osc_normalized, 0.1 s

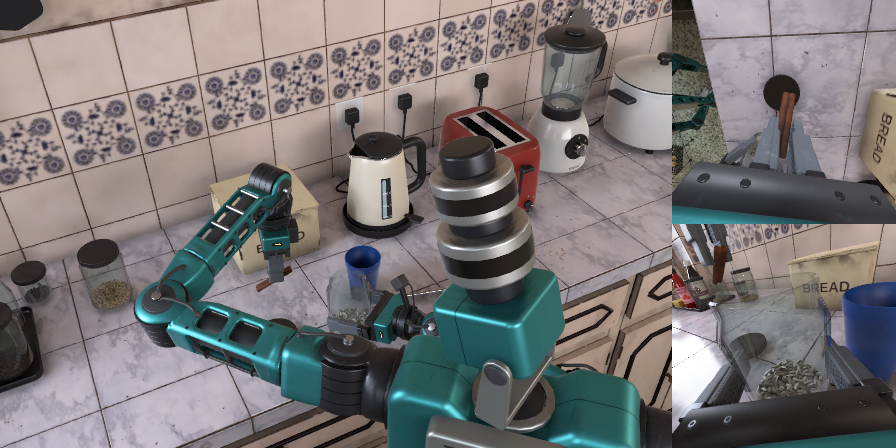R 410 355 58, 17 97 -17, 98 -18 0, 90. L 355 478 174, -2 5 -100, 85 53 0, 16. Camera -541 2 1060, 74 28 -61, 33 -94 -4

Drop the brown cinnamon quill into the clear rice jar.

[0.000, 0.000, 0.000, 0.000, 0.000, 0.000, -0.70, 0.059, -0.143, 0.043, -0.082, -0.048, 0.001, 0.77]
